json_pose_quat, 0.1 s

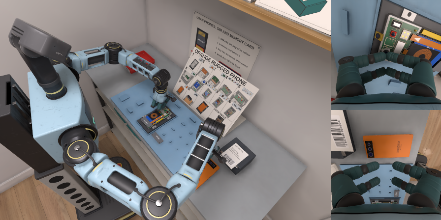R 486 -326 112, 0 0 -100, -98 -20 0, 22, tips 19 -19 109, 19 19 109, -19 19 109, -19 -20 109. L 476 69 35, -2 3 -100, -87 -49 0, 0, tips 19 7 107, 19 -7 107, -19 -6 108, -19 6 108. Base. Camera 175 -588 900, 28 56 -78, 90 -44 1
{"right": {"position": [0.486, -0.326, 0.112], "rotation": [0.001, -0.776, 0.631, 0.002], "gripper": 0.022, "thumb": [0.019, -0.019, 0.109], "index": [0.019, 0.019, 0.109], "middle": [-0.019, 0.019, 0.109], "ring": [-0.019, -0.020, 0.109]}, "left": {"position": [0.476, 0.069, 0.035], "rotation": [0.009, -0.863, 0.504, 0.014], "gripper": 0.000, "thumb": [0.019, 0.007, 0.107], "index": [0.019, -0.007, 0.107], "middle": [-0.019, -0.006, 0.108], "ring": [-0.019, 0.006, 0.108]}, "base": [0.000, 0.000, 0.000]}

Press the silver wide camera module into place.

{"right": {"position": [0.486, -0.325, 0.112], "thumb": [0.019, -0.020, 0.109], "index": [0.019, 0.020, 0.109], "middle": [-0.019, 0.020, 0.109], "ring": [-0.019, -0.020, 0.110]}, "left": {"position": [0.475, 0.069, 0.036], "thumb": [0.019, 0.008, 0.108], "middle": [-0.019, -0.006, 0.107], "ring": [-0.019, 0.006, 0.107]}}
